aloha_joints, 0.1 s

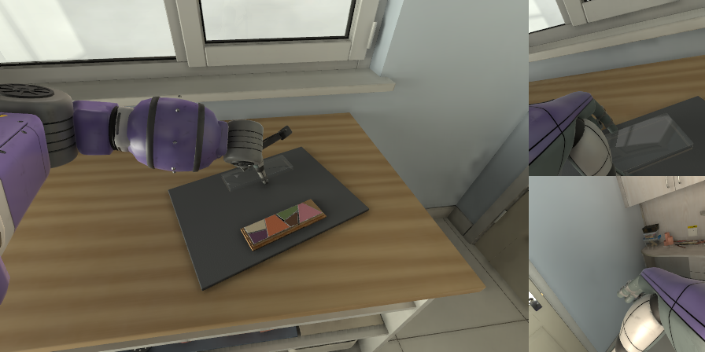R joints 61 130 12 138 -94 104 -15, 354 -408 436, 74 -30 -60, -38 -92 0, 96, tips 15 -12 123, 21 106 124, 4 106 125, -13 107 122. L joints 107 64 -94 106 34 -75 127, 577 350 24, 32 -13 -94, -43 -90 -2, 41, tips 15 -8 125, 15 -84 125, 6 -44 74, -10 -40 66. Torso joints 326. Base. Head 35 42. Camera 182 48 452, 61 43 -67, 58 -82 0
[1.866, 1.113, -1.633, 1.851, 0.591, -1.314, 2.222, 0.43, 0.015, -0.008, 0.125, 0.015, -0.084, 0.125, 0.006, -0.044, 0.074, -0.010, -0.040, 0.066, 1.060, 2.267, 0.214, 2.411, -1.646, 1.819, -0.254, 1.00, 0.015, -0.012, 0.123, 0.021, 0.106, 0.124, 0.004, 0.106, 0.125, -0.013, 0.107, 0.122, 0.326, 0.000, 0.000, 0.000, 0.614, 0.735]

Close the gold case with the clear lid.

[1.866, 1.113, -1.633, 1.851, 0.591, -1.314, 2.222, 0.38, 0.015, -0.011, 0.125, 0.015, -0.079, 0.125, 0.006, -0.044, 0.074, -0.010, -0.041, 0.065, 1.060, 2.267, 0.214, 2.411, -1.646, 1.819, -0.254, 1.00, 0.015, -0.012, 0.123, 0.021, 0.106, 0.124, 0.004, 0.106, 0.125, -0.013, 0.107, 0.122, 0.326, 0.000, 0.000, 0.000, 0.614, 0.735]
